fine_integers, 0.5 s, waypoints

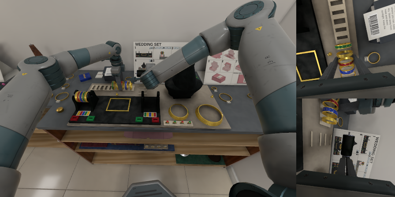R 741 -89 149, 87 -12 -47, 47 -6 88, 4. L 773 116 46, 0 0 -100, 99 -14 0, 62. Base. Head -6 46. Camera 137 -9 549, 69 -8 -72, -11 -99 0
74051,-8931,14939,16436,14371,8644,438,77284,11555,4604,23733,20584,-25,6179,0,0,0,-1084,7992

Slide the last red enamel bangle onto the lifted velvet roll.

74045,-8923,14953,16430,14368,8644,39,77240,11129,12438,23729,20581,-11,5680,-1,-23,1,-1077,7991
